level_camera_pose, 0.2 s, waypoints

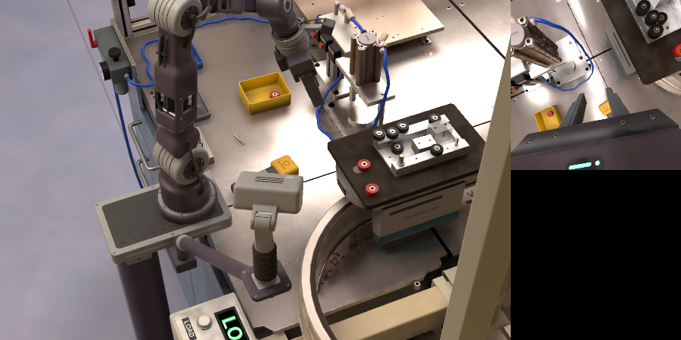R 80 1227 1348, 31 95 6, 16 1 -99, 43. Camera 1457, -3 74 68, 100 4 0
R520807587531595506516501401043

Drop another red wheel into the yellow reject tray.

R526801573531595504511501401043
